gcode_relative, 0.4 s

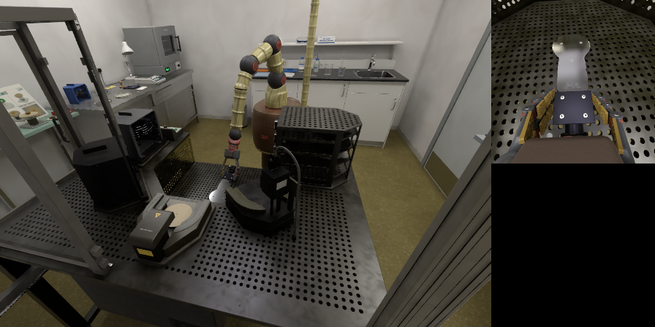R 599 -45 28, 56 14 -82, 27 -96 2, 78. Base. Camera 1482 682 882, -69 -46 -55, -54 84 -4

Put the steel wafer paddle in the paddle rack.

G91 G1 X5.4 Y6.2 Z17.5 A-4.5 B3.2 C-0.8 S54.8
